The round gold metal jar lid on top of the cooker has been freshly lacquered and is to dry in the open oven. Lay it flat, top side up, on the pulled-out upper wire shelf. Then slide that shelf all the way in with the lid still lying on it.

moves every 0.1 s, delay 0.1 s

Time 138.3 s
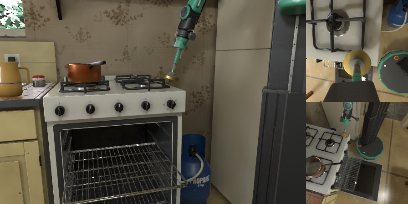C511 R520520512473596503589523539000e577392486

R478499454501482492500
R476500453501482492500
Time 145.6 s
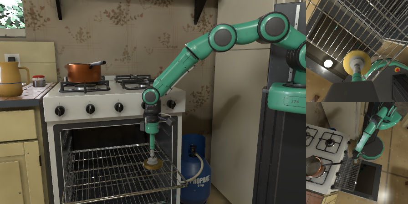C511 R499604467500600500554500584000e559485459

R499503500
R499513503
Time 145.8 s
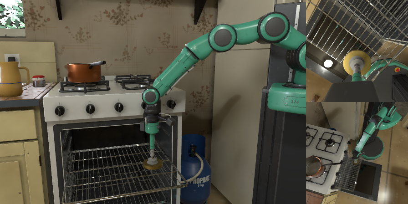C511 R499604467500600500554500584000e559485459

R500525507
R500533509
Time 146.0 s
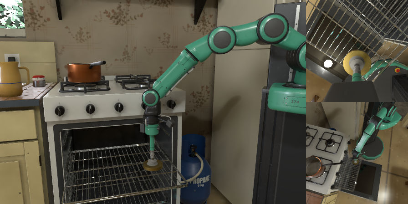C511 R499607468500600500554500584000e559487459

R499534507
R500528504
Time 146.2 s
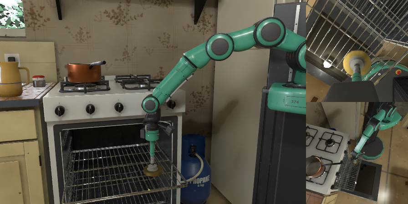C511 R499614469500600500554500584000e558493460

R500519502500500501530
R499509500
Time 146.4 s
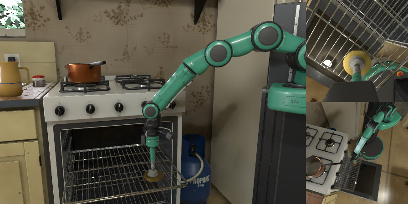C511 R499619470500600500554500584000e557498461

hold
hold
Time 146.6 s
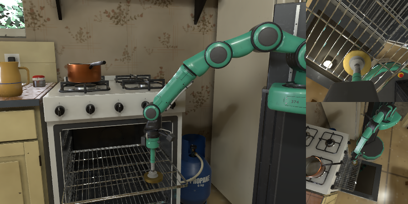C511 R499621470499600500554501584040e557499461

R500500500
hold
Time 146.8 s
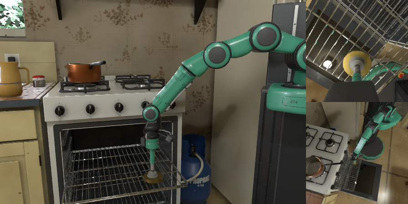C511 R499621470500600500554500584040e557499461

hold
hold
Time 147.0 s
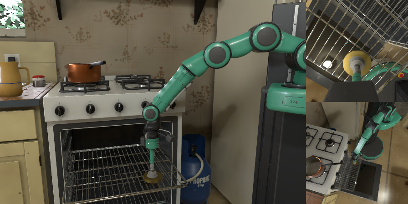C511 R499621470500600500554500584040e557499461

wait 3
R503499500
hold
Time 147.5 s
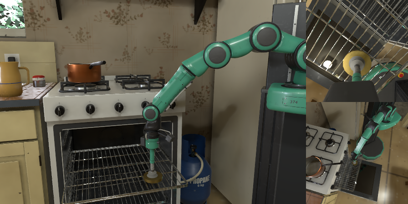C511 R499621470500600500554500584040e557499461

R502499500
hold
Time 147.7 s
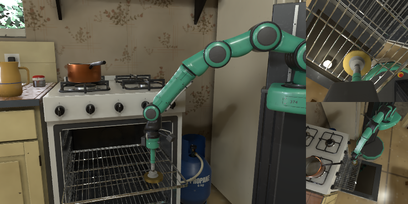C511 R500621470500600500554500584040e558499461

hold
R501488499501500500500
R501477496502499501500
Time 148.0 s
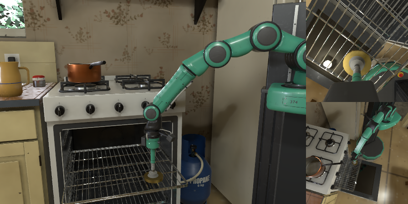C511 R500621470500600500554500584040e558498461

R502475487506498504500
R506483477511497506500
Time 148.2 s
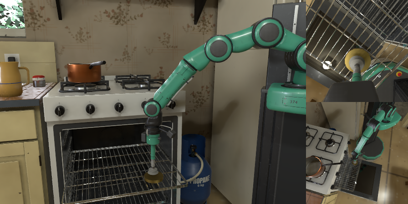C511 R500615469498600502553499585040e558494460

R507491470515496507500
R506496468516496508500
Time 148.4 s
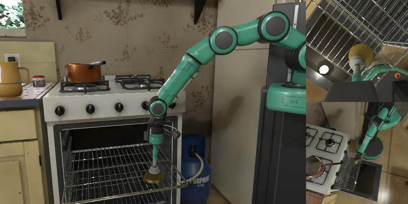C511 R501612464493599511551494586040e560487455

R506499468515496508500
R506499468515496509500
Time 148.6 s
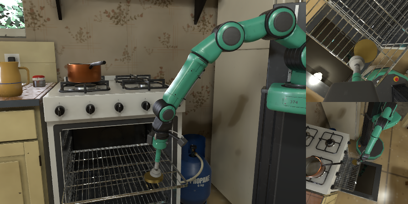C511 R503612457487597522549487586040e562485447

R506500469516496509500
R506501471516496509500
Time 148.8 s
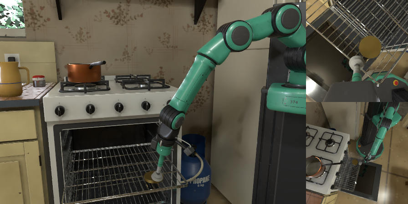C511 R504612450480593532547481586040e565485439

R505505476515497509500
R503511482515497510500
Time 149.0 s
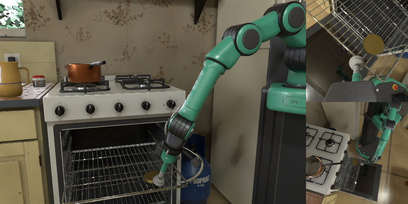C511 R505612444473587541546474585040e568488432

R502520491515496509500
R500526497515496509500
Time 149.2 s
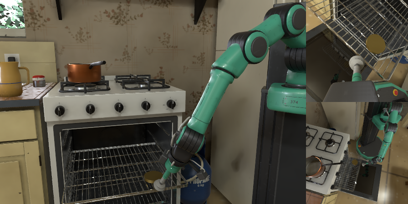C511 R506615440467580550546468582040e571494426

R499525501512496508500
R500520503509497506500
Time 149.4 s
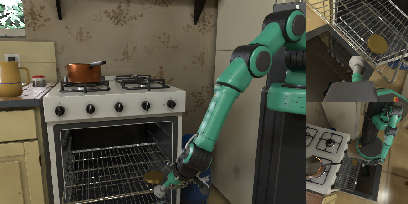C511 R506621440461572557546462580040e572504422

R500510502505498503500
R500503501
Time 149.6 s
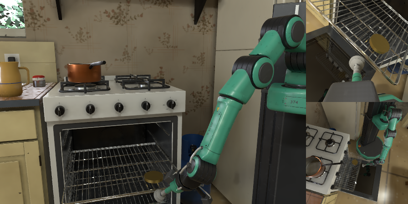C511 R506625441457567560546459578040e573511420

hold
R501500501
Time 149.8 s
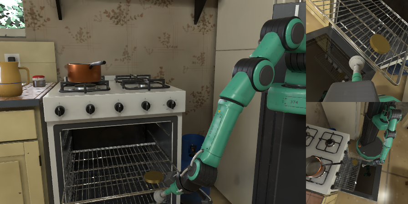C511 R506625441457567561546459578040e574513420

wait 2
R500499501
hold
R500500501
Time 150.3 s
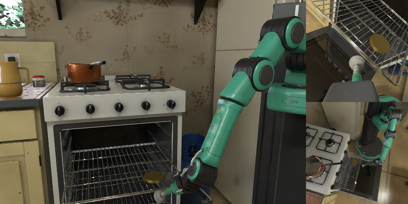C511 R506625441457567560546459579040e574513420

R500500501
hold
hold
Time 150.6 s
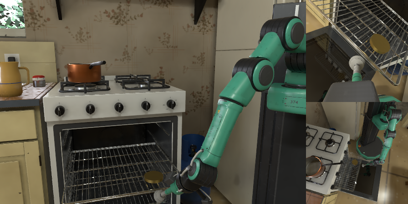C511 R506625441457567560546459579040e574513420

R499500509
R497501518
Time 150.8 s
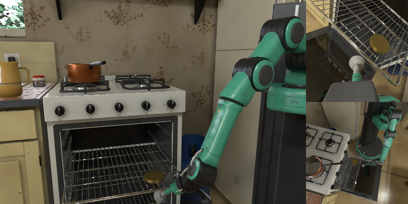C511 R506625441457567560546459579040e574513420

R495502528
R493502534500501500500
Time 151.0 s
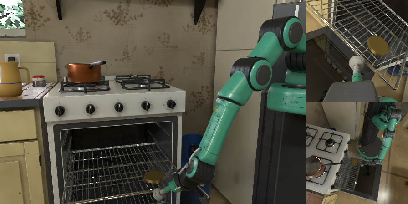C511 R505626446457567560546459579040e573513422

R491501540
R489500544500501499500
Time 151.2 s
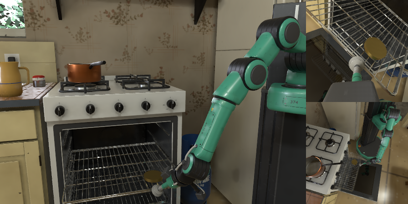C511 R503626453457567561547459578040e572513426

R489500546501501499500
R489500546501501499500
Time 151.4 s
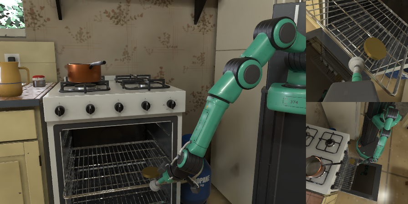C511 R500626462458567561547458578040e570513431

R489500546
R489500546500501499500
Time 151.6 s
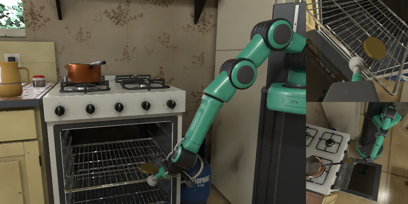C511 R497626472459567562547457577040e569514437

R489500546
R488500545501501499500
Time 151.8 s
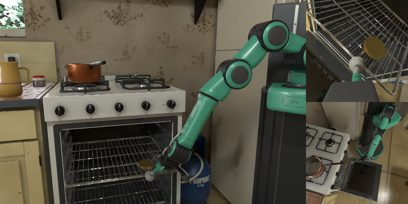C511 R495626482460567562548457577040e567514442

R489499544
R489499543501501500500
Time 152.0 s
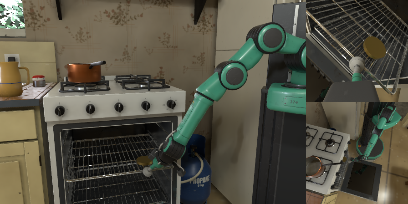C511 R492626491461567563548456576040e566516448

R490499538
R492500531
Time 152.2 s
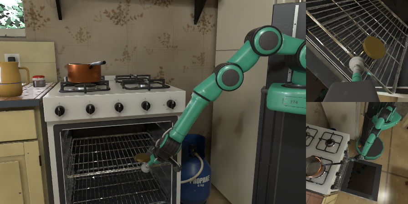C511 R490626500462567564548456575040e566517453

R494499523500500500500
R496499517
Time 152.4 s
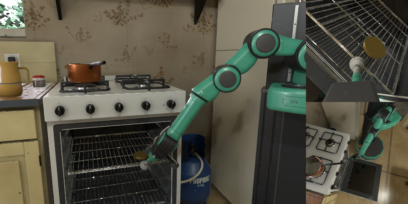C511 R488626506462567564548456575040e565519456

R497499509
R499499504
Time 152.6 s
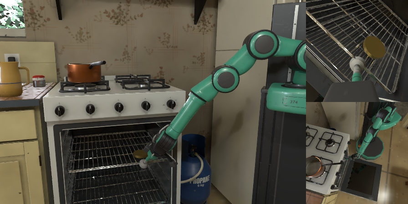C511 R487626509462567564548456575040e565520458

hold
hold
R499499503
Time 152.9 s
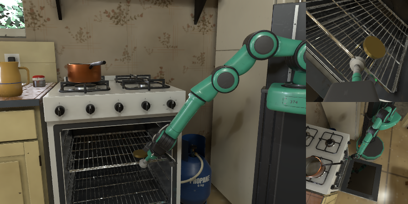C511 R487626510462567564548456575040e565520459

R498499506
R498499508
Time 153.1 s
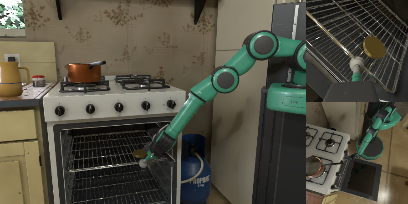C511 R487626510462567564548456575040e565520459

R499499508
R499499506
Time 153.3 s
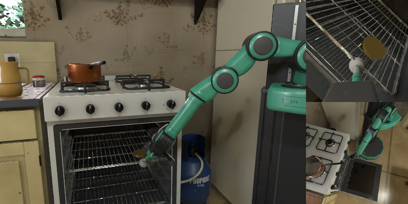C511 R486626511462567564548456575040e565521460

hold
hold
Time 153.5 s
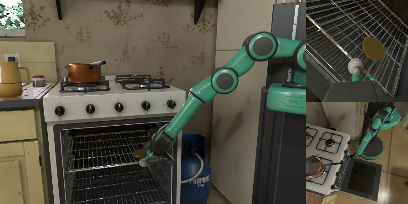C511 R486626512462567564548456575040e565521460

R504494492
R509489480
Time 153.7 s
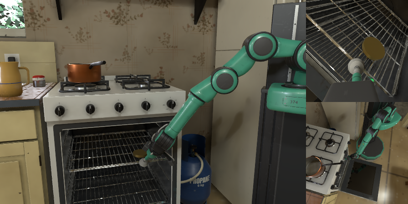C511 R487626512462567564549456575040e565521460

R514485466
R517482458
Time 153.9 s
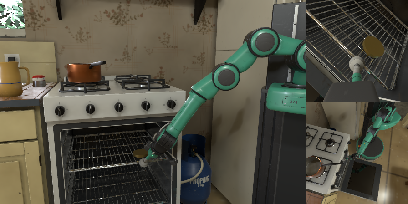C511 R489624507462567564549456575040e565518458

R518480454
R518480455
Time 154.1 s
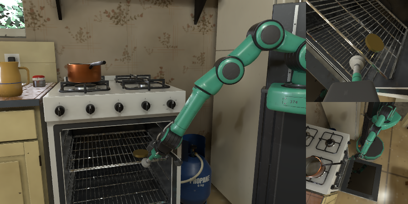C511 R492620498461567564548456576040e566512454

R516484462
R512488472
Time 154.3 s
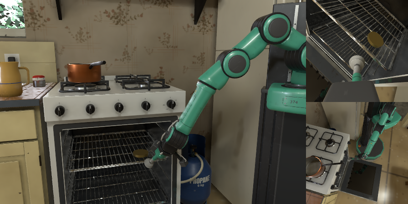C511 R496616488461567564548456576040e568506448

R507493485
R502497495
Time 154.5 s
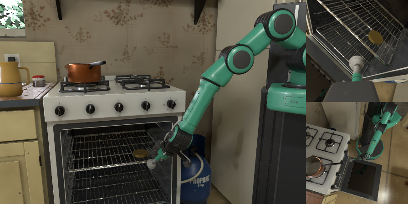C511 R498614483461567564548456576040e569503444

hold
hold
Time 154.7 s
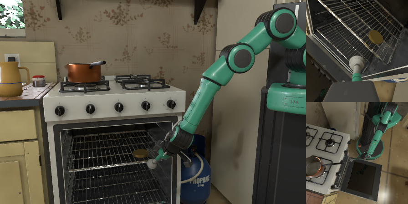C511 R499614483462567564548456575040e569502444

hold
hold
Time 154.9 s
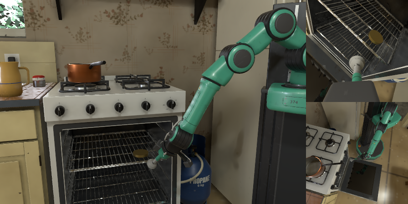C511 R499614483462567564548456575040e569502444

hold
hold
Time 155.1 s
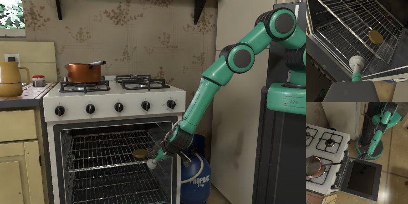C511 R499614483462567564548456575040e569502444

hold
hold
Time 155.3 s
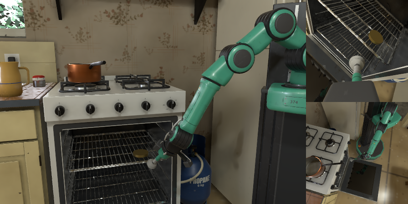C511 R499614483462567564548456575040e569502444

done
